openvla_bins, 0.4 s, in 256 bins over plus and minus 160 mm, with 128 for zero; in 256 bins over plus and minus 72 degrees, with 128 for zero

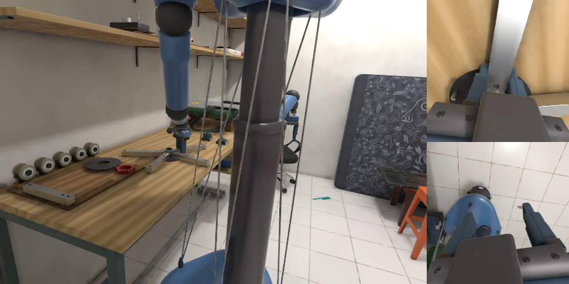R 409 -29 1415, -5 96 28, 100 6 -1, 76. L -184 49 1431, -5 96 29, 66 25 -71, 30. Base. Camera 483, 5 -96 -29

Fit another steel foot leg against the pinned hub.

128 128 128 128 128 128 206 128 129 128 128 128 128 113 128 128 128
